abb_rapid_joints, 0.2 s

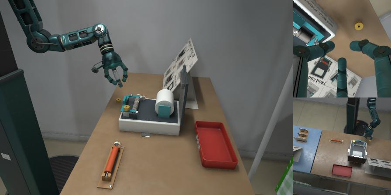R joints 62 4 100 -37 -87 -90, 215 -375 919, 18 -23 -96, 86 51 4, 33, tips 0 -25 153, 22 13 152, -21 12 152. Torso joints 815. Base. Camera -606 -765 1353, 83 25 -50, 31 -95 2
MoveAbsJ [61.8,4.4,99.9,-37.0,-86.7,-90.0], vmax, fine, tool0;
g_MoveTo 33.2;
Set_thumb [0.0,-24.9,152.7];
Set_index [21.7,12.5,152.1];
Set_middle [-21.4,12.4,152.5];
Set_torso [814.8];
Set_base [0.0,0.0,0.0];

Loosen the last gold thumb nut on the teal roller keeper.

MoveAbsJ [66.1,5.4,101.1,-34.4,-96.3,-69.2], vmax, fine, tool0;
g_MoveTo 32.9;
Set_index [21.1,12.1,152.1];
Set_middle [-21.6,12.2,152.4];
Set_base [-0.1,0.0,0.0];
